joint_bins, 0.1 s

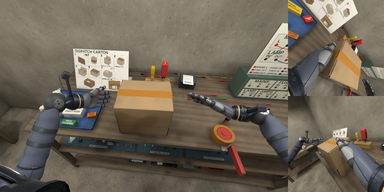R joints 39 42 -42 84 129 -63 -19, 503 -106 247, -49 75 -44, 74 63 24, 30, tips 56 104 74, 27 144 97, 4 153 101, -17 145 97, -40 123 85. L joints -6 31 22 123 67 -70 88, 485 279 266, 40 -90 -17, -67 -41 62, 29, tips 55 -104 74, 26 -142 99, 4 -154 102, -18 -145 97, -40 -123 85. Torso joints 781. Base. Head 16 46. Camera 128 23 695, 67 20 -71, 28 -96 0

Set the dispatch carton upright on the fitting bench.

127 130 125 135 125 142 147 79 128 128 128 128 128 128 128 128 128 128 128 128 128 128 128 128 128 128 128 128 128 128 77 128 128 128 128 128 128 128 128 128 128 128 128 128 128 128 128 128 128 128 128 128
